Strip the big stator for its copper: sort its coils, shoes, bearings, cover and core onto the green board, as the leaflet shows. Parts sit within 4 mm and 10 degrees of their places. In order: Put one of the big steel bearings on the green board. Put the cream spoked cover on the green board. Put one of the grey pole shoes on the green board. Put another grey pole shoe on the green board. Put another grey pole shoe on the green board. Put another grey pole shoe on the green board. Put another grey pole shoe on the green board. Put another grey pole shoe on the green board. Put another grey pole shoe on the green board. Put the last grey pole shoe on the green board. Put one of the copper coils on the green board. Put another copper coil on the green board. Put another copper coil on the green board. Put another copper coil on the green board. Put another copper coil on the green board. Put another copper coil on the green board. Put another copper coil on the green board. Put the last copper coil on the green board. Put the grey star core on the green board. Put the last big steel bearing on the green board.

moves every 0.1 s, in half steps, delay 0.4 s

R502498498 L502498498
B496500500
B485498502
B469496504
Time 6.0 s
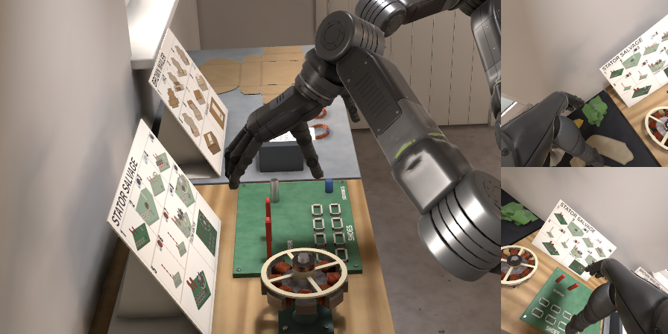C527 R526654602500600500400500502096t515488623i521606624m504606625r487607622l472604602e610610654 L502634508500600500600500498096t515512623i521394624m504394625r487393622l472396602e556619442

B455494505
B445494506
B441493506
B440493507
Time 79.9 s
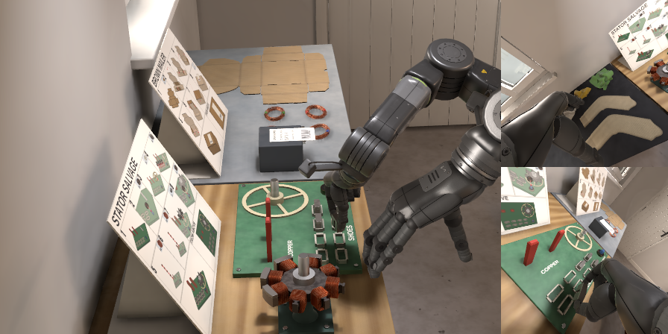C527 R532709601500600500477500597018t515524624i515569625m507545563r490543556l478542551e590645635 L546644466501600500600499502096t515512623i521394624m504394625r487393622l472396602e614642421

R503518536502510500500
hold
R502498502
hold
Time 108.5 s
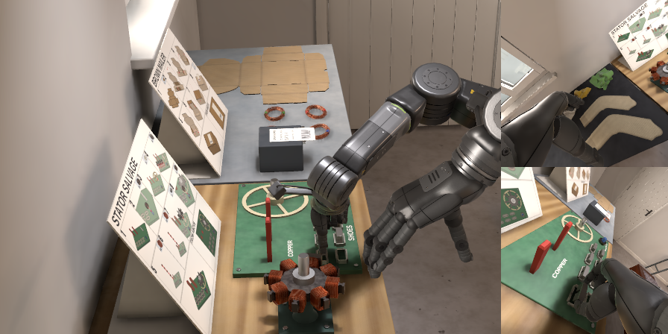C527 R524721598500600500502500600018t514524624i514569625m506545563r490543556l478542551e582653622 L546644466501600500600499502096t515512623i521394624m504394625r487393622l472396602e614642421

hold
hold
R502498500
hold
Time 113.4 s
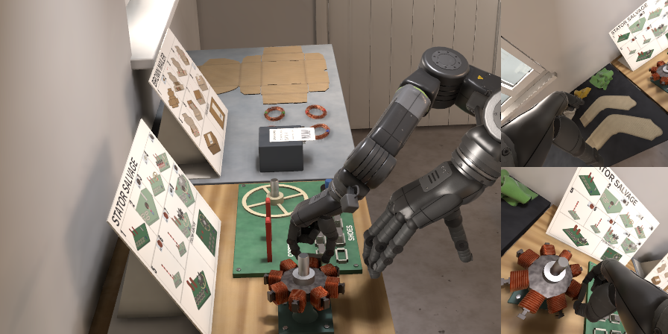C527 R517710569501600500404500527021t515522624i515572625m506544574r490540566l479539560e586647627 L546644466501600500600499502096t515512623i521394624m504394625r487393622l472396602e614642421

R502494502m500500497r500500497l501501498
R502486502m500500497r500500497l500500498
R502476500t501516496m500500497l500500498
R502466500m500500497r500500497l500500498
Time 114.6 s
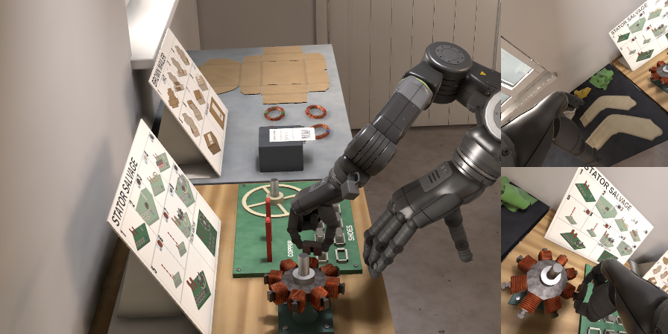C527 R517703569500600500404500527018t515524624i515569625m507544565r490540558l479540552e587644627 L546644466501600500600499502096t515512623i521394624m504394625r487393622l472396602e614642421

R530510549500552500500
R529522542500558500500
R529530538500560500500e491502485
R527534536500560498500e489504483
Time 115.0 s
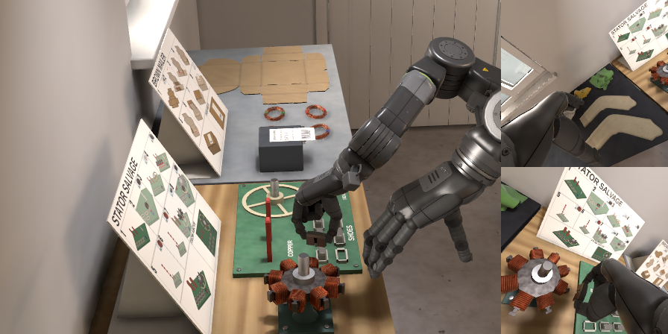C527 R520701574500600500407500536019t515524624i515569625m507545563r490541557l478541551e589642630 L546644466501600500600499502096t515512623i521394624m504394625r487393622l472396602e614642421

R527534536502560498500
R527536536500560498500
R527536536500558500500
R527536536500558500500
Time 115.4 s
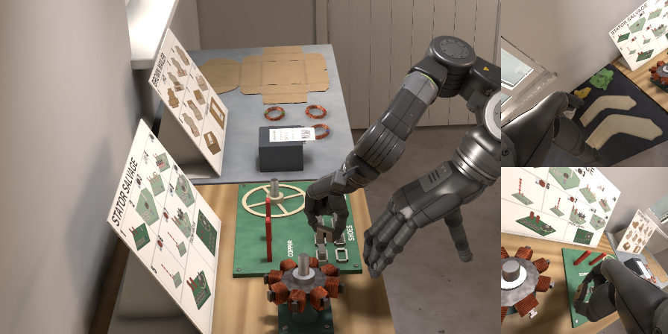C527 R525705582500600499426500567019t515524624i515569625m507545563r490542556l478542551e589642631 L546644466501600500600499502096t515512623i521394624m504394625r487393622l472396602e614642421

R523536538502558500500
R519534538500556498500
R511528533500548500500
R506520525500534500500
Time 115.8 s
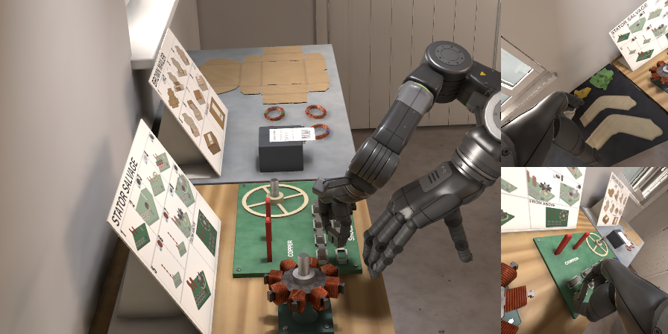C527 R530711588500600499453501588019t515524624i515569625m507545563r490542556l478542551e587645628 L546644466501600500600499502096t515512623i521394624m504394625r487393622l472396602e613642421

R503510516500520500500
hold
hold
R502498500
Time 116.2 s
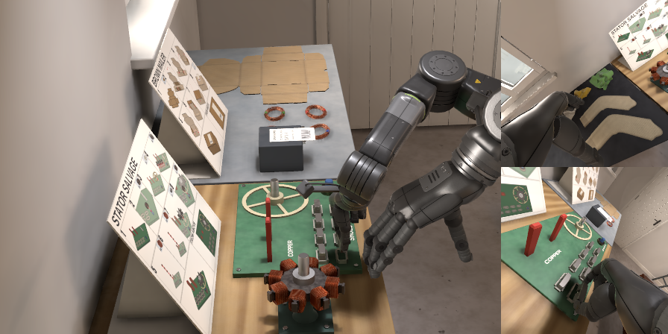C527 R534719596500600500492500600019t515524624i515569625m507545563r490542556l478542551e585649628 L546644466501600500600499502096t515512623i521394624m504394625r487393622l472396602e613642421

hold
Rt500516496i503484496r500501500
hold
hold
R502500502
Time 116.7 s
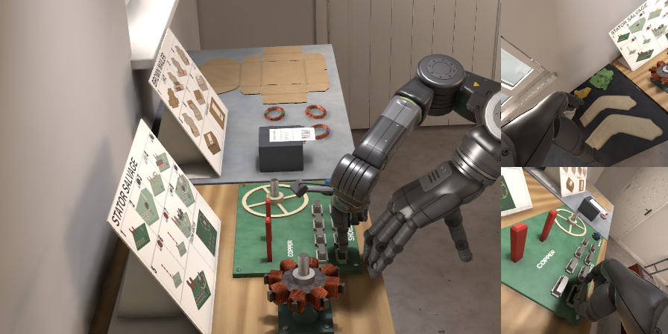C527 R534720598500600500501500600019t515524624i515569625m507545563r490542556l478542551e585651628 L546644466501600500600499502096t515512623i521394624m504394625r487393622l472396602e613642421

R500506502
R500512502
R500516502
R502518502
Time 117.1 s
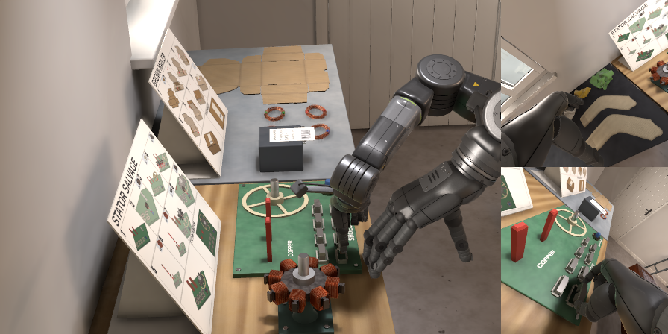C527 R534720598500600500501500600018t514524624i516569625m507545563r490543556l478542551e585651628 L546644466501600500600499502096t515512623i521394624m504394625r487393622l472396602e613642421

R502516500
R502512500
hold
R502500502
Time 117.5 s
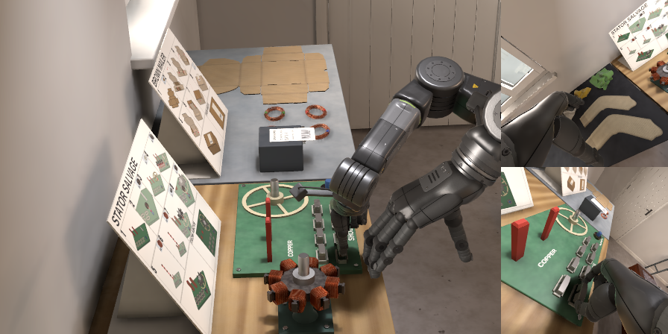C527 R533723598500600500501500600018t514524624i516569625m507545563r490543556l478542551e584652628 L546644466501600500600499502096t515512623i521394624m504394625r487393622l472396602e613642421

Rt503516496
hold
hold
R502500500t501508498i501492498
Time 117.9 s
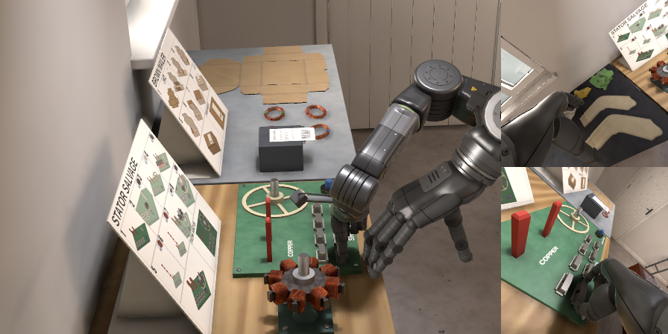C527 R533725598500600500501500600018t514524624i516569625m507545563r490543556l478542551e584653628 L546644466501600500600499502096t515512623i521394624m504394625r487393622l472396602e613642421

Rt499500500i500500501
Rt499499500i500501500
R502500502t499499500i500502500
Rt500499500i500503500
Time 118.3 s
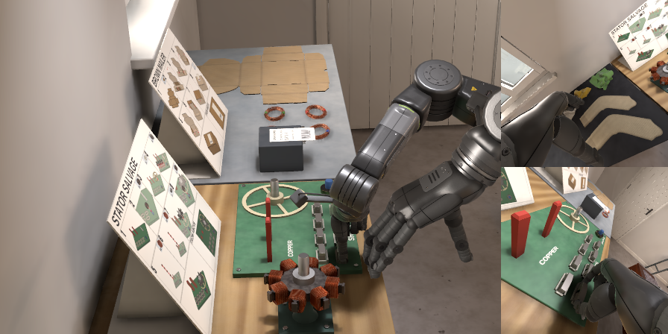C527 R533725598500600500501500600018t515524624i516569625m507545563r490543556l478542551e584653628 L546644466501600500600499502096t515512623i521394624m504394625r487393622l472396602e613642421

Rt500498500i500503500
R502492502t500498500i500504500
R502480500t500498500
R502464500i500501500m500500501r500500501l500500501
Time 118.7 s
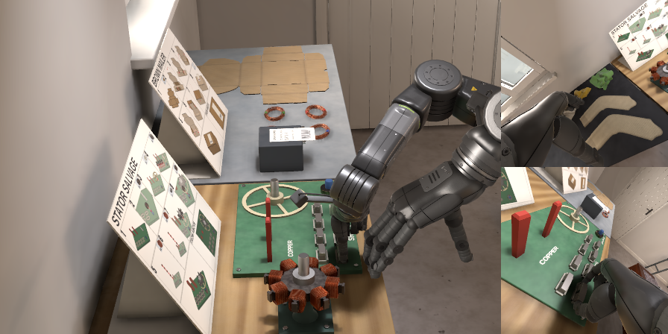C527 R533726598500600500501500600021t514521624i516570625m507545563r490543556l478542551e584654628 L546644466501600500600499502096t515512623i521394624m504394625r487393622l472396602e613642421

R502454500m500499505r500499502l500498504
R502452502t501500500m500500506r500498506l501497504
R502458500m500500506r500499504l501499503
R502474502i499500500m500500506l501498503
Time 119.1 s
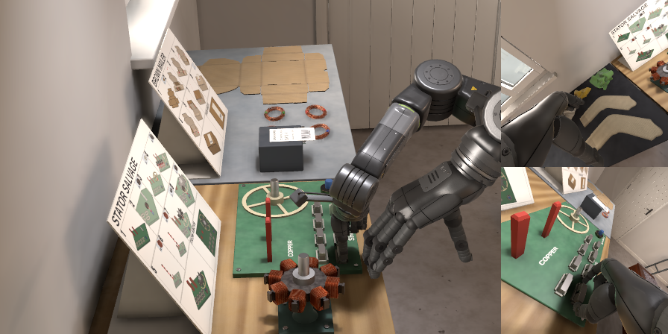C527 R533725598500600500501500600025t514520624i516575625m507545563r490543556l478542551e584653628 L546644466501600500600499502096t515512623i521394624m504394625r487393622l472396602e613642421

R502488500r500500502l501498503
Rm500499504
Rr500500502l500500502
Rr500500502
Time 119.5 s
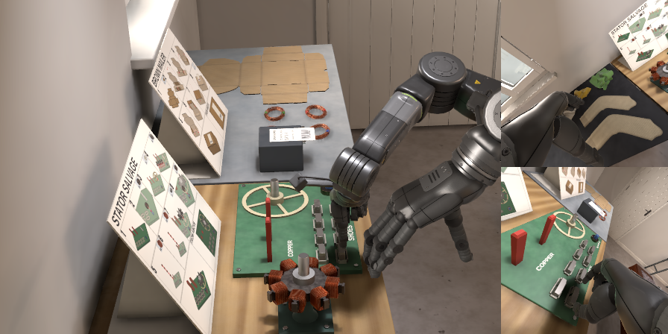C527 R534716598500600500501500600026t515519624i516574625m507545569r490541561l478540555e585649628 L546644466501600500600499502096t515512623i521394624m504394625r487393622l472396602e613642421

Rt500499500i500502500
Rt500492501i502510501m499501511
Rt500482501i504517501m498514534
Rt500474500i507525500m499544548r500499501l500500501
Rt500476498i506521498m500558538
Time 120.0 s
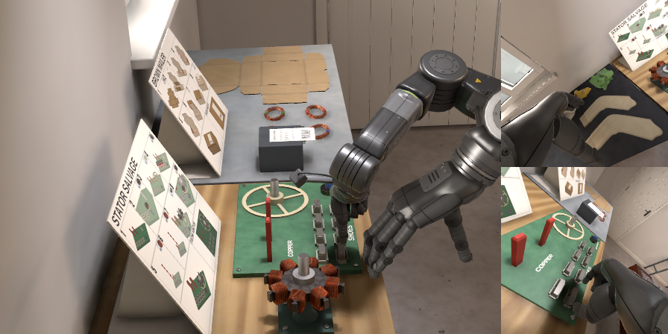C527 R534715598500600500501500600025t515519624i515575625m507543574r490541564l479538558e586649628 L546644466501600500600499502096t515512623i521394624m504394625r487393622l472396602e613642421

Ri505513497m502544516r500499501l500501501
Rm501526501r500500501
Rm501510499
hold
